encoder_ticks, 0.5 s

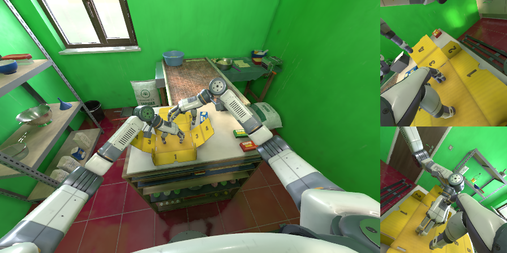R joints 53 24 -37 84 92 -81 -49, 564 -38 158, 0 31 -95, 0 95 31, 96, tips 15 -12 123, 24 106 124, 7 106 125, -10 40 66, -22 39 60. L joints 48 17 -46 80 72 -81 -50, 555 17 28, 1 -1 -100, 2 100 -1, 72, tips 15 -2 124, 23 -88 125, 6 -90 125, -10 -40 65, -22 -39 58. Torso joints 720. Base. Head -9 46. Camera 125 -11 573, 69 -10 -72, -15 -99 0
2650,2318,1628,3006,3094,1131,1489,96,15,-12,123,24,106,124,7,106,125,-10,40,66,-22,39,60,2596,2243,1530,2954,2872,1131,1481,72,15,-2,124,23,-88,125,6,-90,125,-10,-40,65,-22,-39,58,720,0,0,2048,1951,2570

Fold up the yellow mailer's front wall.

2620,2379,1615,3138,3051,1127,1558,55,15,16,124,24,81,126,7,84,125,-10,40,65,-21,39,60,2590,2239,1519,2933,2862,1137,1471,73,15,-2,125,23,-91,125,6,-91,126,-10,-40,65,-21,-39,58,719,0,0,2048,1953,2570
